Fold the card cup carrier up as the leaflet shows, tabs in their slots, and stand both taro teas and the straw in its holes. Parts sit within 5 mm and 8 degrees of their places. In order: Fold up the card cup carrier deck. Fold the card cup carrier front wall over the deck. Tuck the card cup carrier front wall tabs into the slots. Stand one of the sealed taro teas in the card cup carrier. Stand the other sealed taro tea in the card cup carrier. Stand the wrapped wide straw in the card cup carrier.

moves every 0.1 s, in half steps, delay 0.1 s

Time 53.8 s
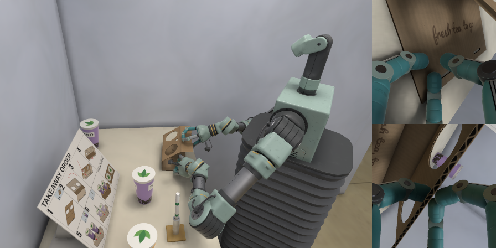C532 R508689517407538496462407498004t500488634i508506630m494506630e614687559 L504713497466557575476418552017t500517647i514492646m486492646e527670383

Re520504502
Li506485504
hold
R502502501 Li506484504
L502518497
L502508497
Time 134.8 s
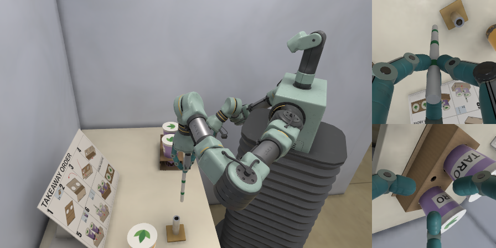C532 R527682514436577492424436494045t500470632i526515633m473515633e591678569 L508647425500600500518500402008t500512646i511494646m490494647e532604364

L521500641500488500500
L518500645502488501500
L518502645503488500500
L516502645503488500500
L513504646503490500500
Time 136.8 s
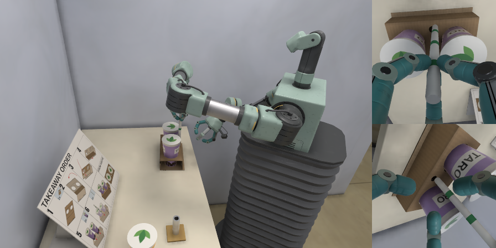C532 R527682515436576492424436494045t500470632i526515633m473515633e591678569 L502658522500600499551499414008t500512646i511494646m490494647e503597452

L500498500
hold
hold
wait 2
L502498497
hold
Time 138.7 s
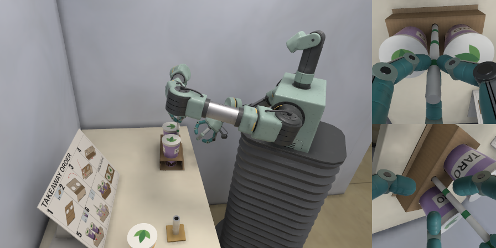C532 R527682514436576492424436494045t500470632i526515633m473515633e591678569 L501660523500600501551501414008t500512646i511494646m490494647e502599452

L503510500
L503508500
hold
hold
hold
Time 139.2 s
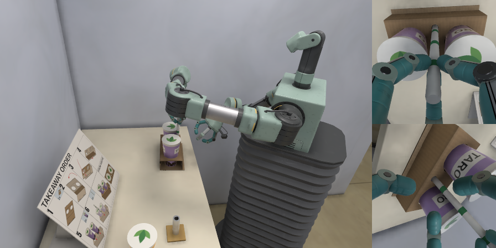C532 R527682514436576492424436494045t500470632i526515633m473515633e591678569 L501662523500600501551501414008t500512646i511494646m490494647e502601452

hold
L503516500
L503534500
L503552500
L501560498
L501556498
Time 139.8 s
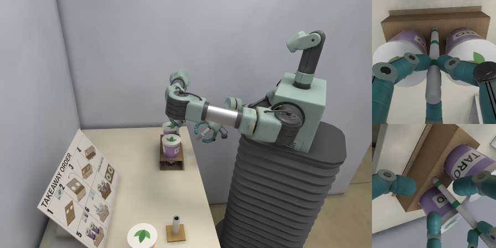C532 R527682514436576492424436494045t500470632i526515633m473515633e591678569 L501669523500600501551501414008t500512646i511494646m490494647e502606452

L502544497
L503526500
L504512498
hold
hold
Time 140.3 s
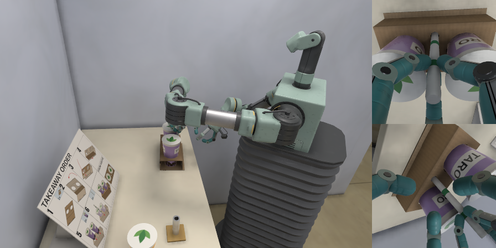C532 R527682514436576492424436494045t500470632i526515633m473515633e591678569 L501675523500600501551501414008t500512646i511494646m490494647e501610452

hold
Lt500496498i494504497m506504497
Lt500499500i499500500m501500500
Lt500501500i501499500m499499500
Lt500502500i502498500m498499500
Lt500504499i503498499m497498499
Lt500508500i507496500m492495500
Lt500509500i508495500m490495500
Lm493496500
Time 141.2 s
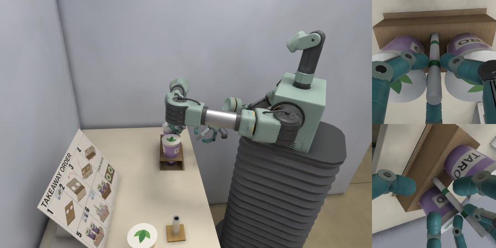C532 R527682514436576492424436494045t500470632i526515633m473515633e591678569 L501675523500600501551501414022t500520646i517491646m484491647e501610452

hold
hold
L502484501e501502506
L502462501
L503436500
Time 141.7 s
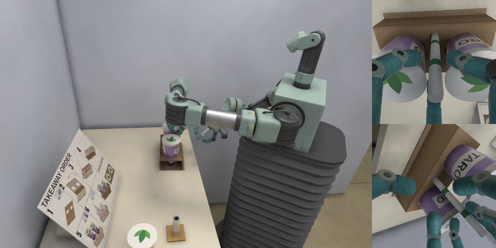C532 R527682514436576492424436494045t500470632i526515633m473515633e591678569 L501675523500600501551501414033t500524646i521488647m479488647e501609452

L503416500
L505410496505500503500
L509414494510500510500
L515424486516500519500
L526436477523500526500
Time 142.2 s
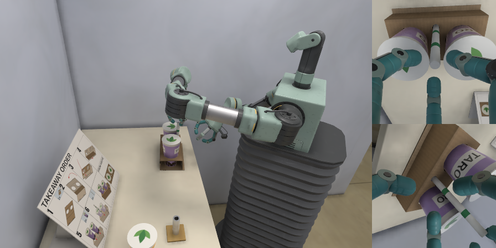C532 R527682515436576492424436494045t500470632i526515633m473515633e591678569 L501660522497600504551505414033t500524646i521488647m479488647e502599449

L537446465528498529500
L546456454530500531500
L553464449530500531500
L555472448528500529500e498496430
L553480452528500527500
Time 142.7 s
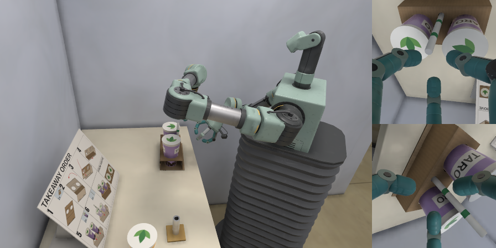C532 R527682514436576492424436494045t500470632i526515633m473515633e591678569 L507651516479596520548528417033t500524646i521488647m479488647e501594437

L548486456524500524500
L538492466519500518500
hold
hold
L507498497
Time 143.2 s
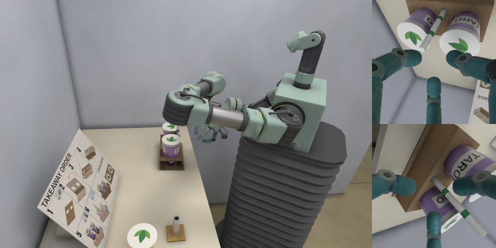C532 R527682514436576492424436494045t500470632i526515633m473515633e591678569 L515648509465587535542548423033t500524646i521488647m479488647e501593427

hold
hold
hold
hold
hold
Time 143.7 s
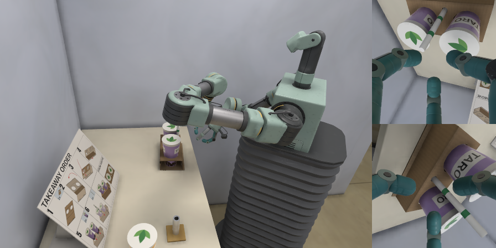C532 R527682514436577492424436494045t500470632i526515633m473515633e591678569 L515648509465587535542548423033t500524646i521488647m479488647e501593427

hold
hold
hold
hold
hold
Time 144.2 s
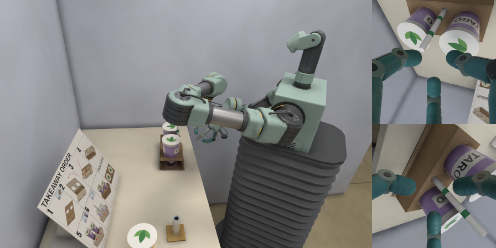C532 R527682514436576492424436494045t500470632i526515633m473515633e591678569 L515648509465587535542548423033t500524646i521488647m479488647e501593427

done
